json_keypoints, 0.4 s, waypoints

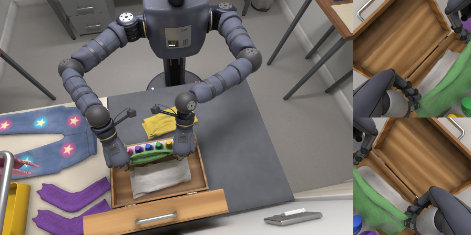R 676 -271 125, 10 3 -99, 95 28 10, 0, tips 15 37 126, 23 52 126, 6 52 127, -10 43 56, -22 42 51. L 668 -76 120, 10 -2 -100, -97 20 -10, 0, tips 15 -38 125, 26 -49 125, 9 -51 127, -10 -43 56, -22 -42 51. Base. Camera 855 -103 863, -41 5 -91, 14 99 -1
{"right": {"points": [664.8, -274.7, 244.2, 666.9, -274.2, 123.8, 686.0, -268.5, 125.8], "thumb": [14.8, 37.2, 125.6], "index": [22.9, 51.9, 126.0], "middle": [6.4, 51.6, 127.1], "ring": [-10.0, 43.0, 55.9], "little": [-21.8, 41.9, 51.0]}, "left": {"points": [657.0, -74.0, 239.8, 658.6, -74.4, 119.4, 678.1, -78.4, 121.4], "thumb": [15.3, -38.2, 125.2], "index": [25.9, -49.1, 125.1], "middle": [8.7, -50.5, 126.7], "ring": [-10.0, -42.7, 55.9], "little": [-21.7, -41.7, 51.3]}, "base": [0.0, 0.0, 0.000]}

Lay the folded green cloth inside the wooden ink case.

{"right": {"points": [712.0, -275.9, 208.4, 722.4, -272.4, 88.5, 741.4, -266.9, 92.0], "thumb": [18.0, 65.8, 113.7], "index": [20.3, 39.4, 120.9], "middle": [5.2, 36.2, 118.2], "ring": [-10.4, 42.6, 55.8], "little": [-21.1, 41.1, 51.7]}, "left": {"points": [704.7, -69.4, 206.0, 715.0, -71.7, 86.1, 734.3, -75.6, 89.5], "thumb": [17.7, -64.5, 114.2], "index": [21.2, -39.3, 121.0], "middle": [4.3, -36.5, 118.6], "ring": [-10.2, -43.0, 55.8], "little": [-21.0, -41.3, 51.5]}}
